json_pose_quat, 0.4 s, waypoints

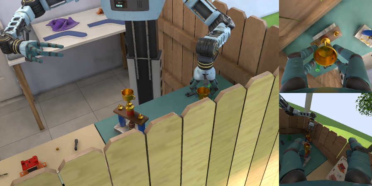R 541 -226 499, 16 98 -7, 93 -13 35, 112, tips 19 -66 131, 19 66 131, -19 66 131, -19 -66 131. L 451 384 285, -1 0 -100, 9 -100 0, 36, tips 19 25 130, 19 -27 131, -19 -27 131, -19 26 131. Base. Camera 1397 372 1035, -75 -21 -62, -21 97 -8
{"right": {"position": [0.541, -0.226, 0.499], "rotation": [0.343, -0.464, -0.566, -0.589], "gripper": 0.112, "thumb": [0.019, -0.066, 0.131], "index": [0.019, 0.066, 0.131], "middle": [-0.019, 0.066, 0.131], "ring": [-0.019, -0.066, 0.131]}, "left": {"position": [0.451, 0.384, 0.285], "rotation": [0.002, -0.999, -0.043, 0.004], "gripper": 0.036, "thumb": [0.019, 0.025, 0.130], "index": [0.019, -0.027, 0.131], "middle": [-0.019, -0.027, 0.131], "ring": [-0.019, 0.026, 0.131]}, "base": [0.000, 0.000, 0.000]}

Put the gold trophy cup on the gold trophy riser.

{"right": {"position": [0.542, -0.226, 0.499], "rotation": [0.342, -0.464, -0.566, -0.590]}, "left": {"position": [0.451, 0.384, 0.274], "gripper": 0.021, "thumb": [0.019, 0.011, 0.126], "index": [0.020, -0.003, 0.123], "middle": [-0.018, -0.004, 0.123], "ring": [-0.018, 0.004, 0.124]}}
